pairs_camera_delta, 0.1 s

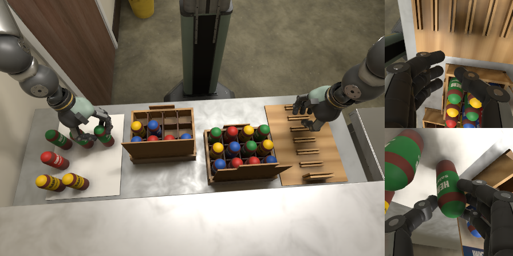R -297 12 702, 24 51 82, 66 -71 25, 34, tips 0 -23 144, 23 20 145, 0 29 147, -23 18 145. L 340 -36 670, -2 24 97, 5 97 -24, 15, tips 0 17 145, 23 -15 146, 0 -15 146, -23 -15 146. Base. Camera 769, 1 -39 -92

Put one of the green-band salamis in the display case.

R: position x=+7 y=-11 z=-26 rotation rx=-0.1 ry=+0.0 rz=+0.0 grip=-15 thumb thumb_x=+0 thumb_y=+8 thumb_z=-2 index index_x=+0 index_y=-1 index_z=+0 middle middle_x=+0 middle_y=-13 middle_z=-3 ring ring_x=+0 ring_y=-1 ring_z=+0 | L: position x=+0 y=+0 z=+0 grip=+1 thumb thumb_x=+0 thumb_y=+0 thumb_z=+0 index index_x=+0 index_y=+0 index_z=+0 middle middle_x=+0 middle_y=+0 middle_z=+0 ring ring_x=+0 ring_y=+0 ring_z=+0 | base forward=+0 left=+0 turn_left=+0.0
